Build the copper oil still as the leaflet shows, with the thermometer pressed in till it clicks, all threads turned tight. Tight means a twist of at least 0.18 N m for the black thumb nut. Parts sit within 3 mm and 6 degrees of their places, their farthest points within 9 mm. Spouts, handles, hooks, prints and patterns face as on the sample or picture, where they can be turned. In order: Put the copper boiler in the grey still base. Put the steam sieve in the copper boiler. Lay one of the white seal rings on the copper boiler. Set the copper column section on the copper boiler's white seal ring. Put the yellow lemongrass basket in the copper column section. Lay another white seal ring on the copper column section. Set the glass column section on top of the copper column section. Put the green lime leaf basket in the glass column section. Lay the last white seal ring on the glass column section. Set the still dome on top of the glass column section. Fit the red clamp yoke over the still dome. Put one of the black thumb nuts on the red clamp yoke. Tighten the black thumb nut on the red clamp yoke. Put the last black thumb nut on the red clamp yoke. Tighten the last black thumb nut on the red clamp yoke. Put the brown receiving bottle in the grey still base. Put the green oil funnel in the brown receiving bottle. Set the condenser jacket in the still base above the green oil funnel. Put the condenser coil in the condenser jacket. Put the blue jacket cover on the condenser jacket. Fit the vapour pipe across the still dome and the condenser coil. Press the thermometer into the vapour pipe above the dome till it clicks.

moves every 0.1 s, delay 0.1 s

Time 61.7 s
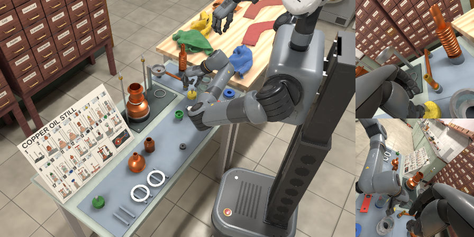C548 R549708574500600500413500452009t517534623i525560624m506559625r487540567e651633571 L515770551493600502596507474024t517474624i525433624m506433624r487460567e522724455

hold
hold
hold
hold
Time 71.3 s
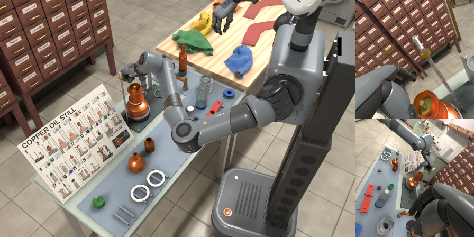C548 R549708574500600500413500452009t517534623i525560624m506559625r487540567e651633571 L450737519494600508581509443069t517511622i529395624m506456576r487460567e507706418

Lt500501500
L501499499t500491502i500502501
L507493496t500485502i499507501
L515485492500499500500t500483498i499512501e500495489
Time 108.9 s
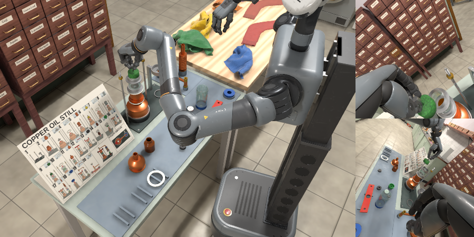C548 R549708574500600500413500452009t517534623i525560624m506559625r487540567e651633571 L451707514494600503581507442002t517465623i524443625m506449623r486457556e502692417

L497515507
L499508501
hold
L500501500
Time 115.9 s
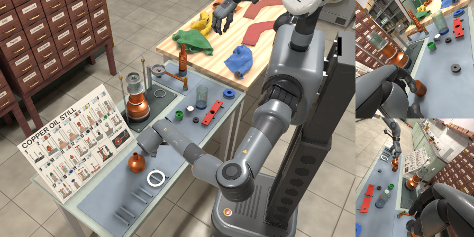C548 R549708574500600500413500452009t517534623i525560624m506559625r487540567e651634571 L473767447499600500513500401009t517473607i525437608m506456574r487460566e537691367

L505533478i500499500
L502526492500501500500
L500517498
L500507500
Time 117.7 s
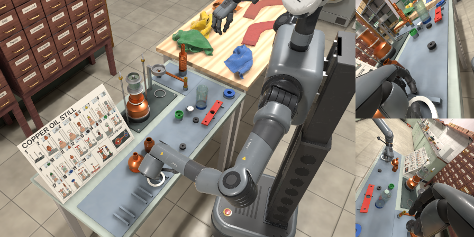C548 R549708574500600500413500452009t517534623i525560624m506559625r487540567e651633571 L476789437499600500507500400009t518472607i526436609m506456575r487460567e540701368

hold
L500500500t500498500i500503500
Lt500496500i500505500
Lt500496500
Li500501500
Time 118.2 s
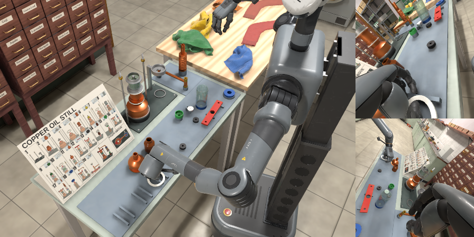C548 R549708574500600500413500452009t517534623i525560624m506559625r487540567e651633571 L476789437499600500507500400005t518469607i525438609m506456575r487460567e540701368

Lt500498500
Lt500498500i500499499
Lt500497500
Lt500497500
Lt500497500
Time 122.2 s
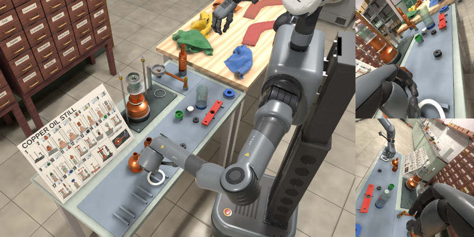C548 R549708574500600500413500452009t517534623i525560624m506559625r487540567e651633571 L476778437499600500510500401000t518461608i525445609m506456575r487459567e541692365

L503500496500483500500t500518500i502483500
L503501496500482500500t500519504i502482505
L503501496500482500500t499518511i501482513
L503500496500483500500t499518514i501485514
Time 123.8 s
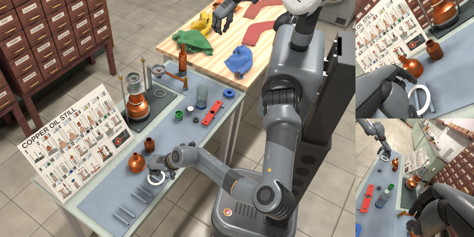C548 R549708574500600500413500452009t517534623i525560624m506559625r487540567e651633571 L481779430499600500594501465056t517503623i528404625m506456575r487459567e567707360

L502502497499483500500
L502503497499483500500
L502503497500483500500
L502505497500485500500e505516508
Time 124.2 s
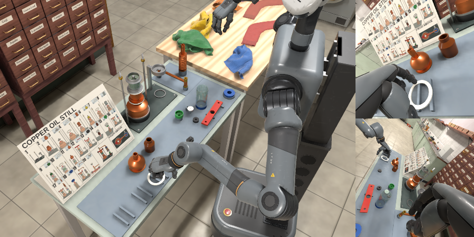C548 R549708574500600500413500452009t517534623i525560624m506559625r487540567e651633571 L482780429499600499599501487056t517503623i528404625m506456575r487459567e570714363

L501507498500488500500e502513508
L500506499500492500500
L500503500500496500500
hold
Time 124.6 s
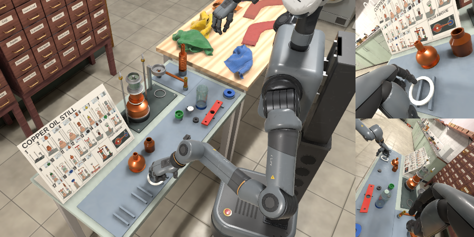C548 R549708574500600500413500452009t517534623i525560624m506559625r487540567e651633571 L482782428499600500600501507056t517503623i528404625m506456575r487459567e572720366

hold
L500501500
L500502500499500500500
L500503500
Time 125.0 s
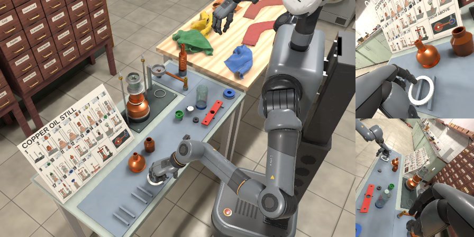C548 R549708574500600500413500452009t517534623i525560624m506559625r487540567e651633571 L482783428499600499600501508056t517503623i528404625m506456575r487459567e572721367

L500503500
L500502499
L500502499
L500503499
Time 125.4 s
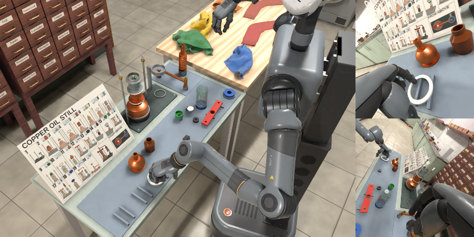C548 R549708574500600500413500452009t517534623i525560624m506559625r487540567e651633571 L482784427499600499600501508056t517503623i528404625m506456575r487459567e572722367

L500503500
L500502500
L500502500
L501503500
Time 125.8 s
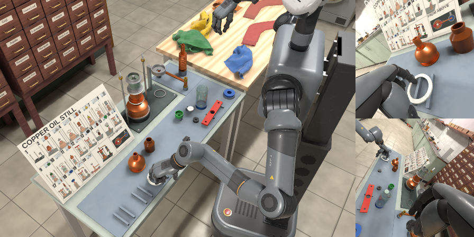C548 R549708574500600500413500452009t517534623i525560624m506559625r487540567e651633571 L482785427499600499600501508056t517503623i528404625m506456575r487459567e572722367

L500503500
L500503500
L500503500
L500503500
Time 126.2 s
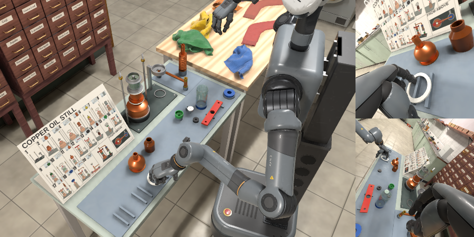C548 R549708574500600500413500452009t517534623i525560624m506559625r487540567e651633571 L482786427499600499600501508056t517503623i528404625m506456575r487459567e572722368

L500503500
L500503500
L501503500
L501504500
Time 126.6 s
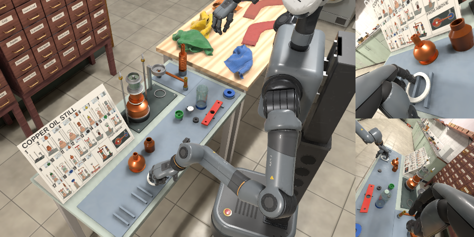C548 R549708574500600500413500452009t517534623i525560624m506559625r487540567e651633571 L482787427499600499600501508056t517503623i528404625m506456575r487459567e573723368

L500505500i500500499
hold
hold
Li500501500
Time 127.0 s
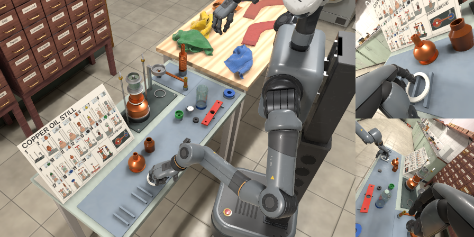C548 R549708574500600500413500451009t517534623i525560624m506559625r487540567e651633571 L482787427498600499600502508057t517503623i528404624m506456575r487459567e573723368

hold
Lt500496500i500506500
Lt499494499i499508498
Lt499494499
Lt500494495i499510494
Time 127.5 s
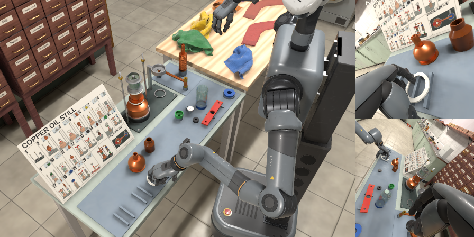C548 R549708574500600500413500452009t517534623i525560624m506559625r487540567e651633571 L482788427498600499600502508049t517498623i528407622m506456575r487459567e573724368

Lt501494494i500504501
Lt501495493
Lt500496493
Lt500496493
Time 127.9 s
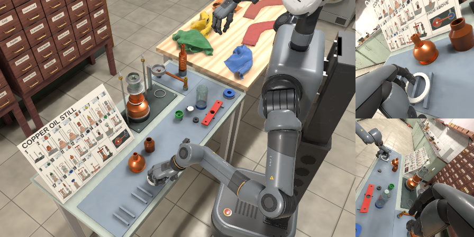C548 R549708574500600500413500452009t517534623i525560624m506559625r487540567e651633571 L482787427498600499600502508042t518491615i528408623m506456575r487459567e573723368

Lt500496494
Lt500495495
Lt500495497
Lt500495498
hold
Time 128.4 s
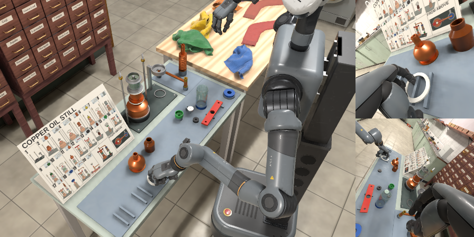C548 R549708574500600500413500452009t517534623i525560624m506559625r487540567e651633571 L482787427498600499600502508035t518484608i528409623m506456575r487459567e573723368

Lt500495499
Lt500495500
hold
hold
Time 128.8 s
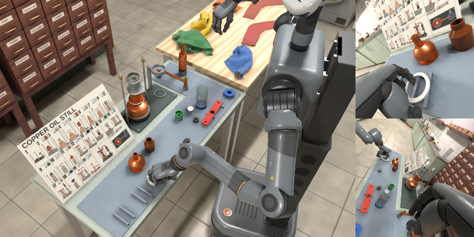C548 R549708574500600500413500452009t517534623i525560624m506559625r487540567e651633571 L482787427498600499600502508029t518478608i528409623m506456575r487459567e573723368

hold
Lt500499500
hold
Lt500502500i500506501m500500499r500500499
Lt500500499i499509500m500500497r500500497
hold
Li499509500m500500497r500500497
Lm500500497r500500497
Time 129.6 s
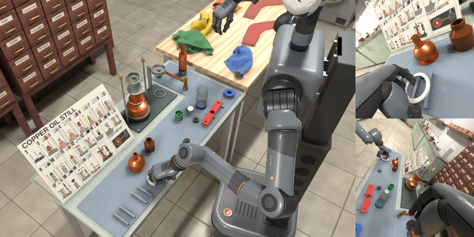C548 R549708574500600500413500452009t517534623i525560624m506559625r487540567e651633571 L481787427498600499600502508028t518477607i528410623m506456572r487459564e573723368

Lm500500497r500500497
Lm500500497r500500497
Lm500500497r500500497
Lm500500497
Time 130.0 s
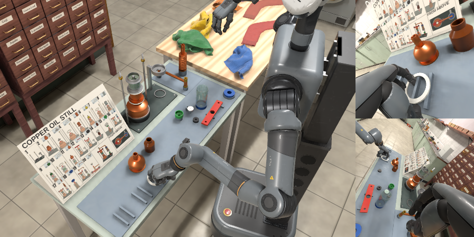C548 R549708574500600500413500452009t517534623i525560624m506559625r487540567e651633571 L481787427498600499600502508028t518477607i528410623m506456569r487459561e573724368

Lm500500497r500499498
hold
Lr500499499
hold
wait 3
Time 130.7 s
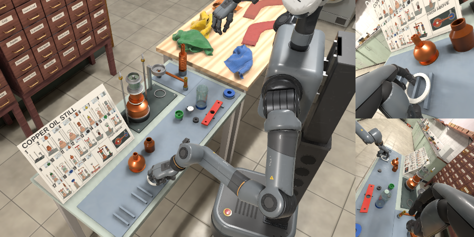C548 R549708574500600500413500452009t517534623i525560624m506559625r487540567e651633571 L482787427498600499600502508027t518477607i528410623m506456565r487458558e573724368

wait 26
L503499499
L504495499499501498500t499504503i499507498m500500503r500500502
L503491500t499510506i499506495m500500506r500501505
L502489500t500512506i500504494m500500506r500500507
Lt500509504i500504494m500500506r500500506
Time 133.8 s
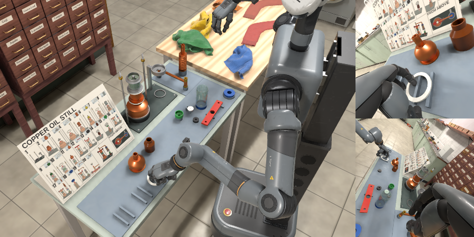C548 R549708574500600500413500452009t517534623i525560624m506559625r487540567e651633571 L482785427500600499600501508031t517483611i527415620m506456569r487459561e573722367

Lt500505502m500500505r500501504
L500500500i500500498m500500503
Li500499500
Lt500498496i500502496
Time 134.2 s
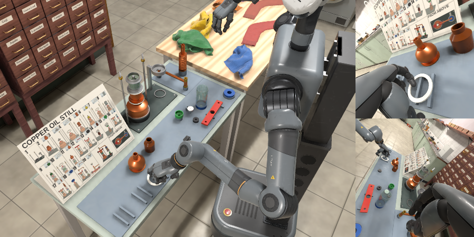C548 R549708574500600500413500452009t517534623i525560624m506559625r487540567e651633571 L483784427500600499600500507036t517490614i527418615m506456575r487460566e572721367

Lt500492494i499508494
Lt500488494i499512494
Lt500489497i499511497
Lt500490499i499509499
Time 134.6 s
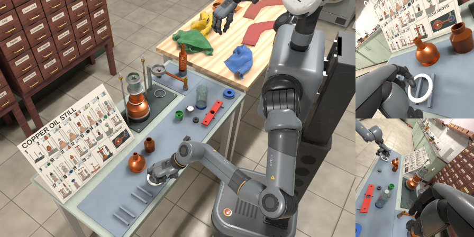C548 R549708574500600500413500452009t517534623i525560624m506559625r487540567e651633571 L483784427500600498600501507023t517481608i526427609m506456575r487460567e572721367

Lt500492500
Li499505500
Lt501503499i500503499
Lt500505500i500502500
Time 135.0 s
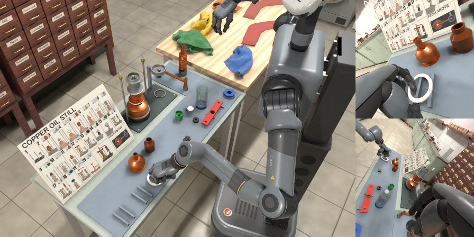C548 R549708574500600500413500452009t517534623i525560624m506559625r487540567e651633571 L483784427500600498600500507010t517472608i526435609m506456575r487460567e572721367

Lt500500499
Lt500497500
Lt500496500
Lt500496499i499505498m500500499r500500499
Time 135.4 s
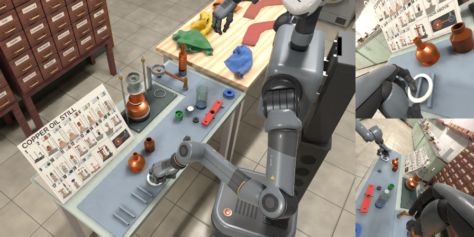C548 R549708574500600500413500452009t517534623i525560624m506559625r487540567e651633571 L483784427500600498600500507011t518473607i526436609m506456575r487460567e572721367

Lt500499500i500500501m500501500r500500501
Lt500497499i500503499m500500499r500500499
Lt500501501i500498501m500500501r500500501
hold
Li500498501
L499504500501500500500
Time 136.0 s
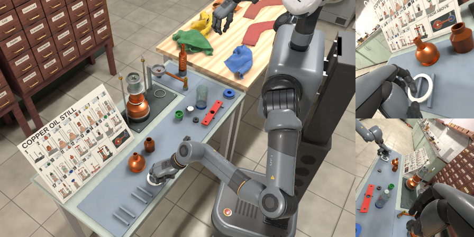C548 R549708574500600500413500452009t517534623i525560624m506559625r487540567e651633571 L483784427500600498600500507008t517471608i525437609m506456575r487460567e572721367

L498509500
L498511500
L499510500e499502501
L500506500
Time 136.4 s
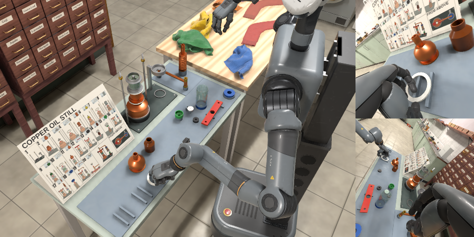C548 R549708574500600500413500452009t517534623i525560624m506559625r487540567e651633571 L482788427500600499600500507009t517472608i525436609m506456575r487460567e572723368

L501502500
hold
Li500499500
Lt500497499i500502500
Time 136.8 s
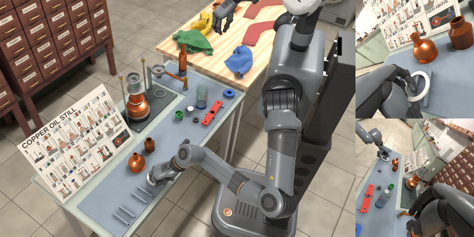C548 R549708574500600500413500452009t517534623i525560624m506559625r487540567e651633571 L482788427499600499600501507009t517472608i525436608m506456575r487460567e572723368

Lt500495500i500504501
Li500504501
Li500504500
Lt500498500i500505500
Lt500498500i500505500
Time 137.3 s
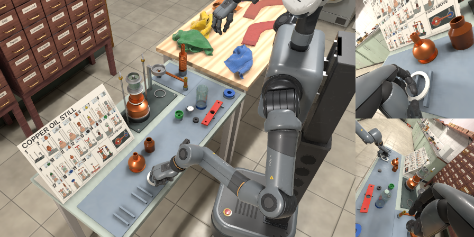C548 R549708574500600500413500452009t517534623i525560624m506559625r487540567e651633571 L482788427499600499600501507001t518467608i525442609m506456575r487460567e572723368

Lt500497500i500504501
Lt500496500i500505500
Lt500496500i500505500
Lt500495499i500506499
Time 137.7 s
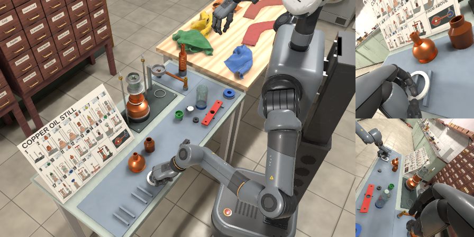C548 R549708574500600500413500452009t517534623i525560624m506559625r487540567e651633571 L482789427500600499600500507000t517465609i525446610m506456575r487460567e572723368

Lt500499499i500501499
Lt501496497i500504497m500500499r500500499
Lm500500497r500500497
hold
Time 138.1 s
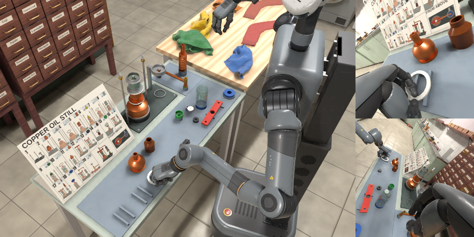C548 R549708574500600500413500452009t517534623i525560624m506559625r487540567e651633571 L482789427500600499600500507000t517465608i524447609m506456574r487460566e572723368

Lm500500497r500500497
Lt501496499m500500497r500500497
Lm500500497
Lr500499498
